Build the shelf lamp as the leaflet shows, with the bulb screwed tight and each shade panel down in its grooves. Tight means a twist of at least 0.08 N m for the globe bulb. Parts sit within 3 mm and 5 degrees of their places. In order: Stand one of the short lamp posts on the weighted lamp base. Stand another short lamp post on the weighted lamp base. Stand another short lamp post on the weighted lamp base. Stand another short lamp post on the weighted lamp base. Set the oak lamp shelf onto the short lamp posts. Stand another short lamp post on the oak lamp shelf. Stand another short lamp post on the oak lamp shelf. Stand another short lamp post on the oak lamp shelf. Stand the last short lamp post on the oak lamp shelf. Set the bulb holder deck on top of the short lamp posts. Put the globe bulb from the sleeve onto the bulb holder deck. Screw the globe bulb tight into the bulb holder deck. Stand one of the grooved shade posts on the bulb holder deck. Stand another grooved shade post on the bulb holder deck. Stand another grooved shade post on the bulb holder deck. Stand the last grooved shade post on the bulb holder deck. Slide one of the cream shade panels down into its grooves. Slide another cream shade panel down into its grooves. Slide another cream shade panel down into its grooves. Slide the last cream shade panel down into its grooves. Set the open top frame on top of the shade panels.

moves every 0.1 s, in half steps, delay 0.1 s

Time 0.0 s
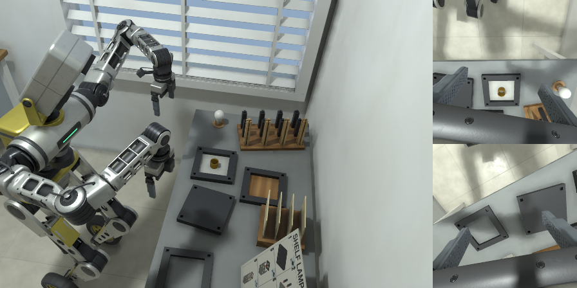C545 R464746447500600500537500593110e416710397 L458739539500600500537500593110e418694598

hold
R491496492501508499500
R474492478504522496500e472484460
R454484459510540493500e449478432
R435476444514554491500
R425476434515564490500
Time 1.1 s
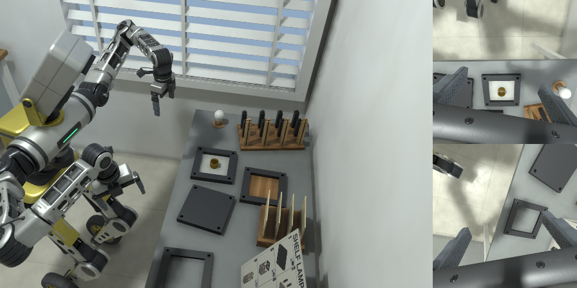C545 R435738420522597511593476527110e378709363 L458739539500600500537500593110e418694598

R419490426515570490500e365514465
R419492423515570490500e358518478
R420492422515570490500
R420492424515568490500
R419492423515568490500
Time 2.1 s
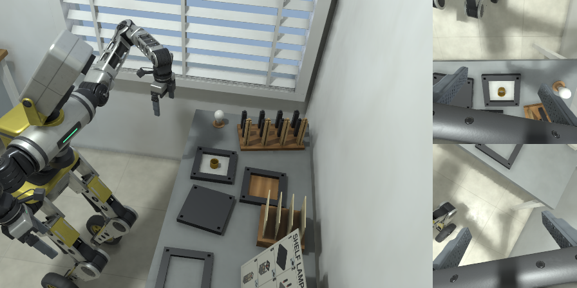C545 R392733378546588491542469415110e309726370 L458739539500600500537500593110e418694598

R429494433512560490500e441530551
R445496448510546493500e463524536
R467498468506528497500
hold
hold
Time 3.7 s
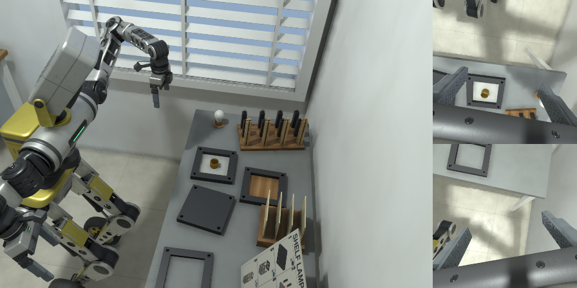C545 R407732370549587490525475406110e326731367 L453739554500600500520500598110e403694605

L499500501 B520502577
B521502578
B520501577
B519501574
B517501568
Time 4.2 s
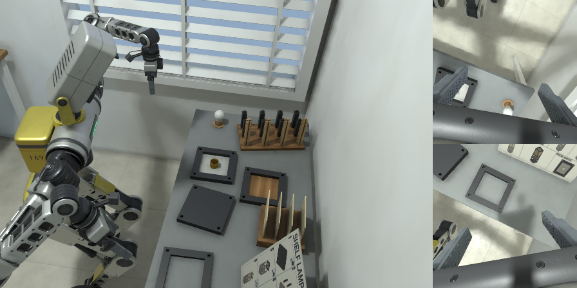C545 R449732386550587504550475417110e372731360 L441739575500600500492500600110e379695610

B515501560
B513501551
R499500499 L500500500 B511501540
R499500499 B508500528
L501500499 B504500516
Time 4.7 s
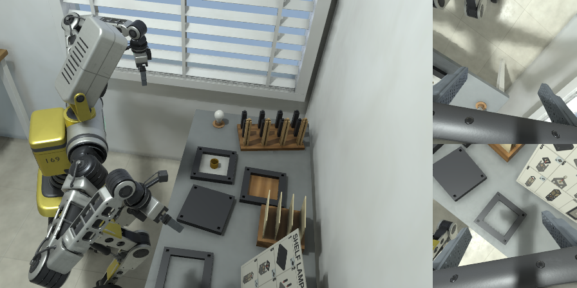C545 R476732404548587514566475430110e406731363 L429739588500600500471500596110e360695609

R497500497 B503500503
B510500487
L503500500 B522499471
R503502500 B534499456
B544498444
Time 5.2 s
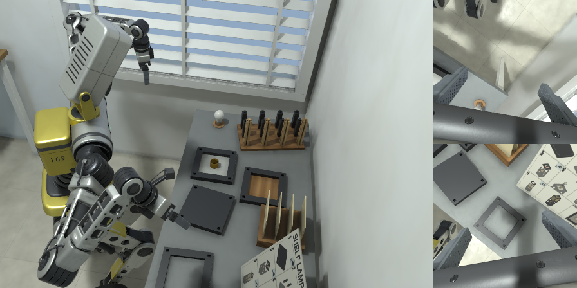C545 R480732404549586513564475428110e408731365 L438739588500600500474500597110e375694612

L503500500 B552497435
R501500499 B556496430
B557496428
R499500499 B554497431
B549497437
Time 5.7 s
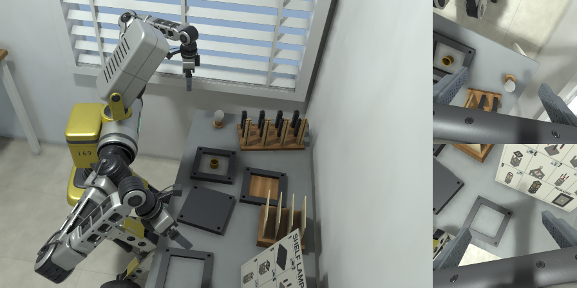C545 R484732388550587501544475414110e405731369 L490739577500600500499500600110e436694616

B541498447
B531498460
R500500500 B519499475
L496500502
hold
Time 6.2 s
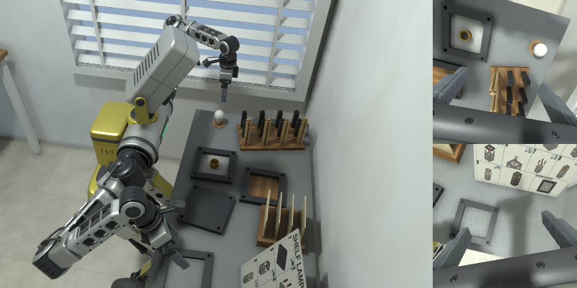C545 R485732378550587493531475408110e403731370 L520739564500600500514500599110e466694612

R499498501
R501500501
hold
hold
hold
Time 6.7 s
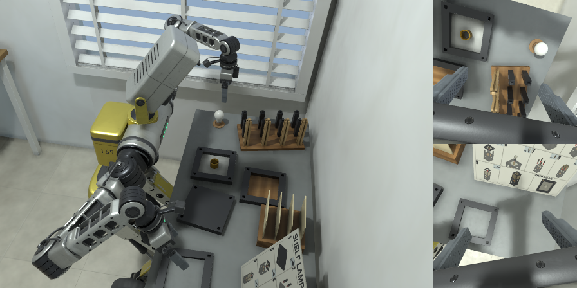C545 R485732379550587493531475408110e404731370 L519739565500600500514500599110e465694613

L501502501
L509506503500498497500
L520516508498492493500e496502502
L533528515500488489500e496502502
L546536521500486483500e494506503
L556546528499484480500e494510506
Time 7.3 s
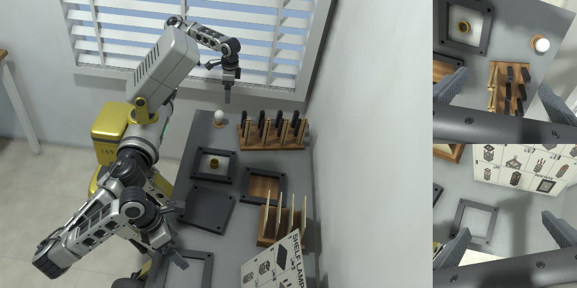C545 R485732378550587493531475408110e404731370 L524744567506600500508500600110e465695613

L559552537499482477500e492510506
L561556541499484475500e489510506
L559560545502486472500e490516507
L555562547502488472500e489512506
L546560544502492474500e489512506
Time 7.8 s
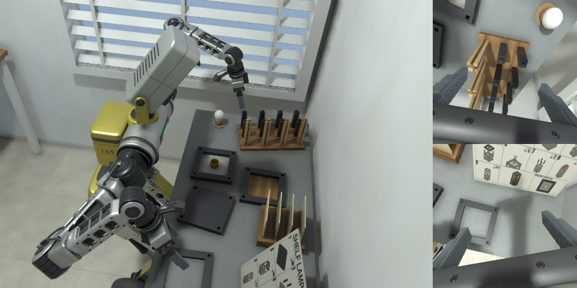C545 R485732378550587493531475408110e404731370 L539759578528596502493499600110e463698614

L536556540502496474500e490514505
L528552535502500477500e489512506
L521546528501502482500e490508505
L513540521500504486500e492506503
L506532514500504489500e493506502
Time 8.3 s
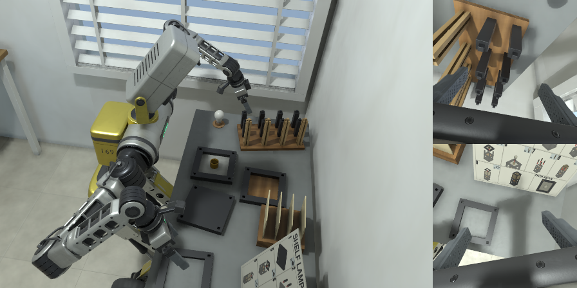C545 R485732379550587493531475408110e403731370 L547772586544590504491500600110e461701616

L503520508501502493500e496504502
L502510504501502496500e499504501
hold
L500502500
hold
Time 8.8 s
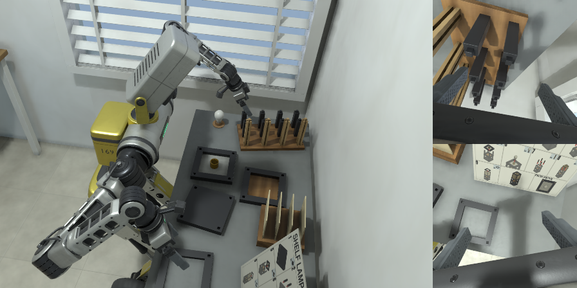C545 R485732379550587493531475408110e403731371 L548777589550587503494500600110e460702616

hold
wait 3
L499498501
hold
hold
L500504500500500500467
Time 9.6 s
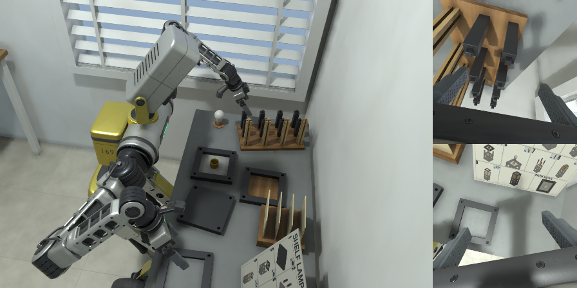C545 R485732378550587493531475408110e403731370 L548777589550587503494500600110e460702616

L499516499500498500500
L499532499500498500460
L499546499500498500469
L500556500
L500558500
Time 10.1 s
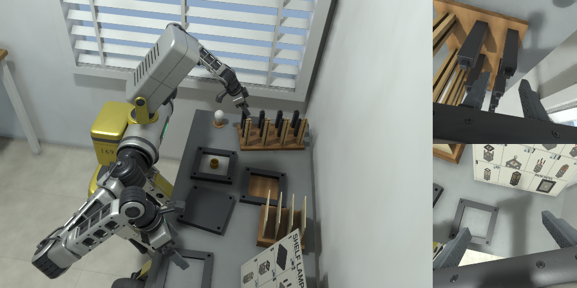C545 R485732378550587493531475408110e403731370 L548786589550587504492500600046e463707617

L500556500
L500548500
L500536500
L500520500
hold
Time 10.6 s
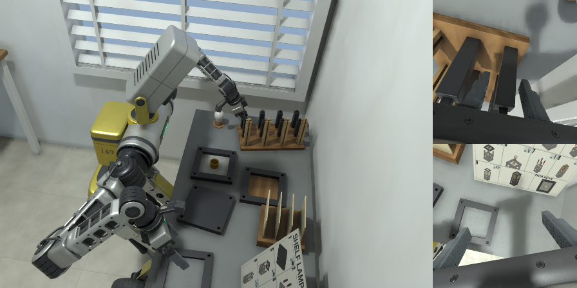C545 R485732379550587493531475408110e403731370 L548797588550587504492500600046e466713618

hold
L500498500500500500460
L500498500500500500460
L500500500500500500460
L500500500500500500478
hold
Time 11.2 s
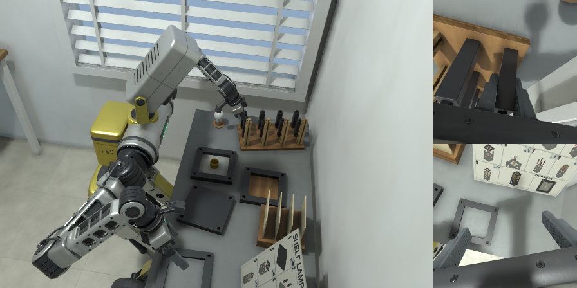C545 R485732378550587493531475408110e403731370 L548797588550587504492500600021e466713618

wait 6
L500480500
L503458500498500496500
L513428498497502480500
L524404495495504462500
L528388494494506451500
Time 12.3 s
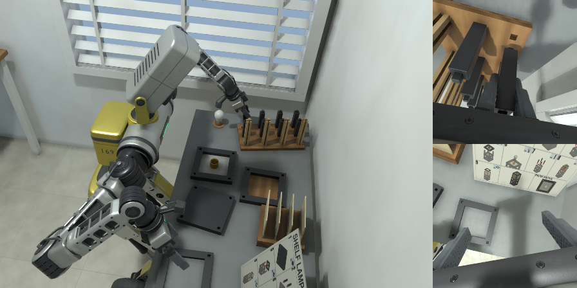C545 R485732378550587493531475408110e403731370 L550783588562579502494503600021e461704617

L529382492494506448500
L531380494493506446500
L529380492493506446500
L529388478495506453500
L530402460498506465500
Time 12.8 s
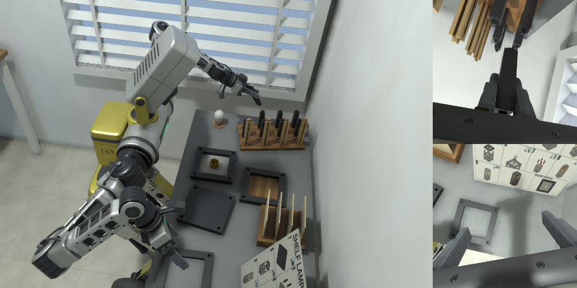C545 R485732379550587493531475408110e403731370 L558751585591542495502508600021e446705616

L532440431503508491500
L531480409506508514500
L524508402508508527500
L519516408508508529500
L515518415506508531500
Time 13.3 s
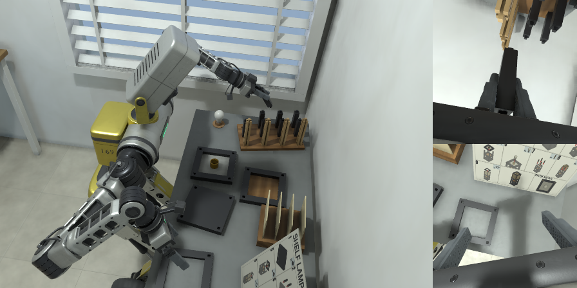C545 R485732378550587493531475408110e403731370 L565745566587549491508505600021e460710618

L516518416506506531500e633630461
L516516413508506532500e640600437
L519516402509508534500e643566416
L516522393509508537500e635538402
L503526392509508534500e611516404
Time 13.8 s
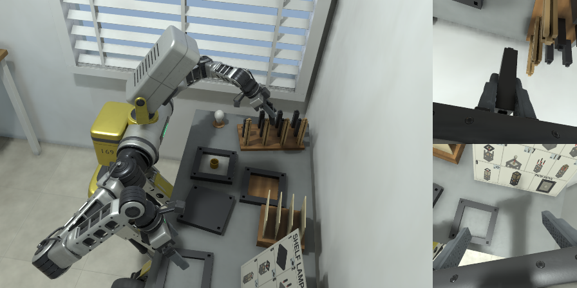C545 R485732379550587493531475408110e404731370 L570750542568573489514502599021e495738607

L487532397509508528500
L468542406505508518500
L448548415502508510500
L437554424502508504500
L434554427500506503500
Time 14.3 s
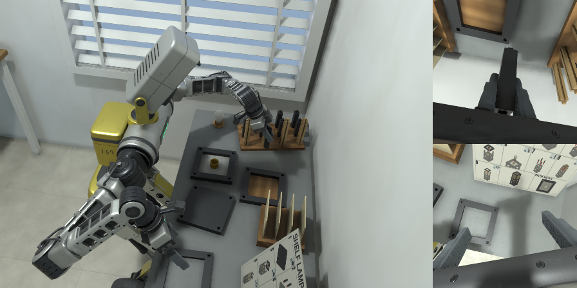C545 R485732379550587493531475408110e404731370 L561762514552585489521500598021e516745584

L434554427500506503500
L433554425499508501500
L433554425500508503500
L434554427500508503500
L433554428500506503500
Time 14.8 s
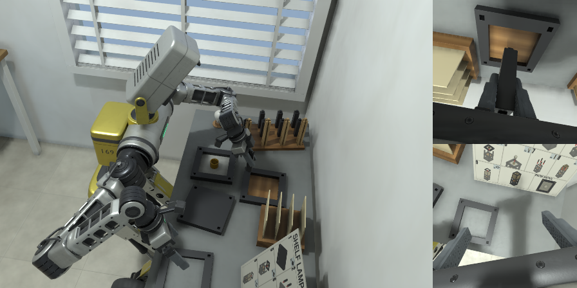C545 R485732379550587493531475408110e404731370 L545775496549586486527500596021e519753573

L434552430499506501500e502532433
L440548435499506501500e498528441
L450542445500506503500
L469536468
L488528489500502500500
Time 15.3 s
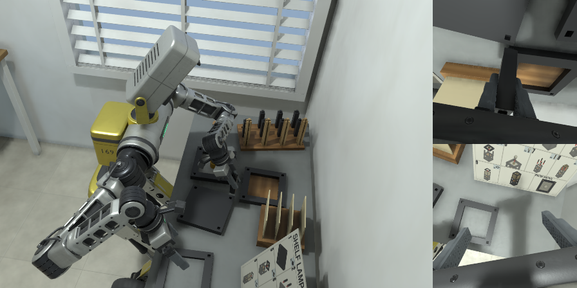C545 R485732378550587493531475408110e404731370 L530787479547587484532500595021e519761556

L499518499
hold
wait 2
L501500501
L500506500
L500510500
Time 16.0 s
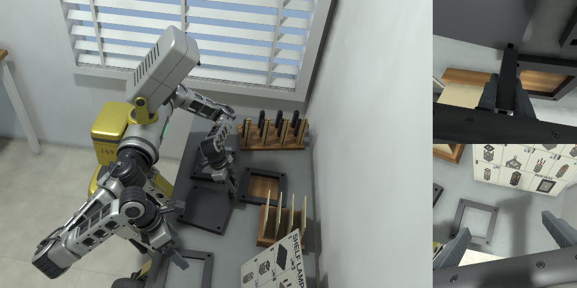C545 R485732378550587493531475408110e403731370 L530790479547587484532500595021e518763556

L499512501
L499512501
L500510500
L500510500
L500514500
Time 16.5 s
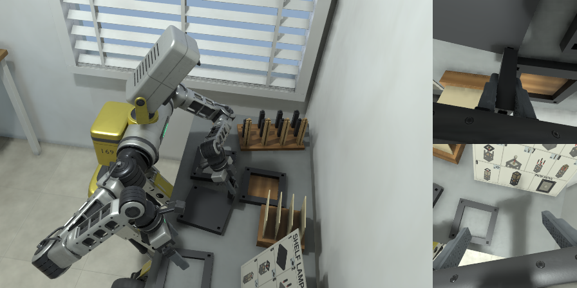C545 R485732378550587493531475408110e403731370 L530793479547587483532501595021e517765556

L503514500
L500506500501498499500
hold
hold
L500500500
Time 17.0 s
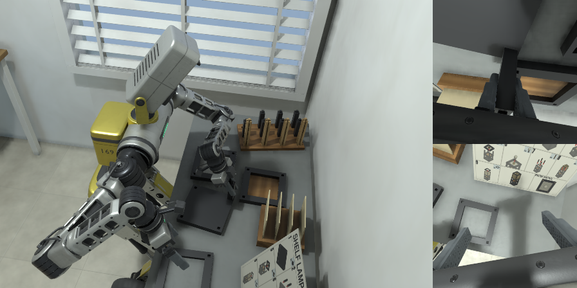C545 R485732378550587493531475408110e403731370 L529795479548586484531500595021e517765556

hold
hold
hold
L500500500500500500525
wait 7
L501500499
hold
hold
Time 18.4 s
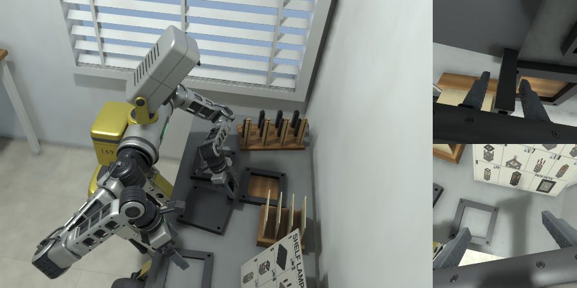C545 R485732378550587493531475408110e404731370 L530795479548586484531500595046e517765556

L501476501
L501450501
L502424504500502500500e528456491
L502412516501506501500e543422505
L508416544504516504500e541396550
